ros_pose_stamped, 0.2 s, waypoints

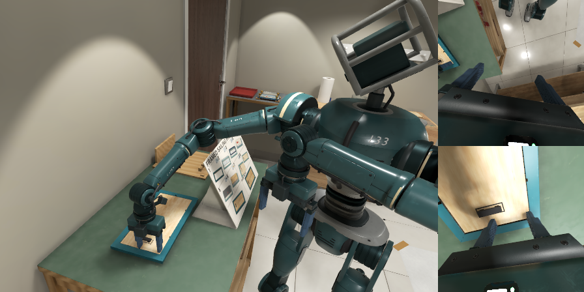R 528 -387 34, -1 7 -100, -52 85 7, 64. L 350 -30 310, 0 0 -100, 0 100 0, 110. Base. Camera 818 204 744, -63 -63 -45, -73 68 6
right_pose: {position: {x: 0.5284, y: -0.3873, z: 0.0339}, orientation: {x: -0.269, y: 0.962, z: 0.035, w: 0.004}}
right_gripper: {position: 0.0636}
left_pose: {position: {x: 0.3505, y: -0.0301, z: 0.3096}, orientation: {x: 0.000, y: 1.000, z: 0.000, w: 0.000}}
left_gripper: {position: 0.1100}
base: {forward: 0.0000, left: 0.0000, turn_left: 0.000}

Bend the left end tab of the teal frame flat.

right_pose: {position: {x: 0.5128, y: -0.4031, z: 0.0499}, orientation: {x: -0.269, y: 0.963, z: 0.019, w: 0.007}}
right_gripper: {position: 0.1034}
left_pose: {position: {x: 0.3509, y: -0.0306, z: 0.3096}, orientation: {x: 0.000, y: 1.000, z: 0.000, w: 0.000}}
base: {forward: -0.0001, left: -0.0001, turn_left: 0.000}
